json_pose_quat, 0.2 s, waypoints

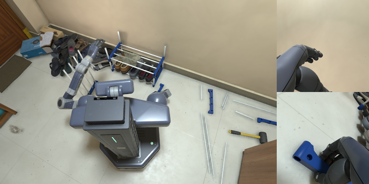R 423 -239 19, 0 0 -100, 44 90 0, 22, tips 16 27 124, 20 64 125, 4 64 125, -13 63 122, -27 61 109. L 561 173 671, 73 -41 -54, -48 25 -84, 96, tips 15 11 123, 21 -105 125, 4 -106 126, -13 -106 121, -28 -104 102. Base. Camera -328 -140 1586, 48 4 -88, -1 -100 -5
{"right": {"position": [0.423, -0.239, 0.019], "rotation": [0.000, 0.225, 0.974, 0.002], "gripper": 0.022, "thumb": [0.016, 0.027, 0.124], "index": [0.020, 0.064, 0.125], "middle": [0.004, 0.064, 0.125], "ring": [-0.013, 0.063, 0.122], "little": [-0.027, 0.061, 0.109]}, "left": {"position": [0.561, 0.173, 0.671], "rotation": [0.238, -0.452, 0.753, -0.415], "gripper": 0.096, "thumb": [0.015, 0.011, 0.123], "index": [0.021, -0.105, 0.125], "middle": [0.004, -0.106, 0.126], "ring": [-0.013, -0.106, 0.121], "little": [-0.028, -0.104, 0.102]}, "base": [0.000, 0.000, 0.000]}

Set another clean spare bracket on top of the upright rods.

{"right": {"position": [0.423, -0.239, 0.031], "gripper": 0.007, "thumb": [0.017, 0.047, 0.118], "index": [0.021, 0.055, 0.122], "middle": [0.004, 0.057, 0.123], "ring": [-0.012, 0.061, 0.121]}, "left": {"position": [0.567, 0.166, 0.663], "rotation": [0.207, -0.460, 0.753, -0.423], "gripper": 0.075, "thumb": [0.015, -0.004, 0.125], "index": [0.021, -0.093, 0.125], "middle": [0.004, -0.094, 0.126], "ring": [-0.013, -0.093, 0.121], "little": [-0.028, -0.096, 0.107]}}
